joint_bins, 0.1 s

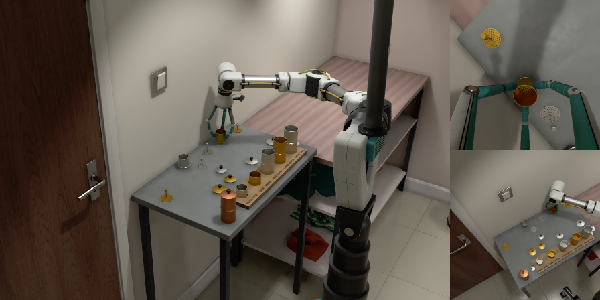R joints 85 43 -80 78 79 -88 -75, 721 -329 42, 10 -1 -99, -33 94 -4, 41, tips 0 -25 198, 24 14 199, -24 14 199. Torso joints 323. Base. Camera -365 1523 1223, 43 -75 -51, -87 -50 0

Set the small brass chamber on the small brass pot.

128 130 128 134 128 127 132 38 128 128 128 128 128 128 128 128 128 128 128 128 128
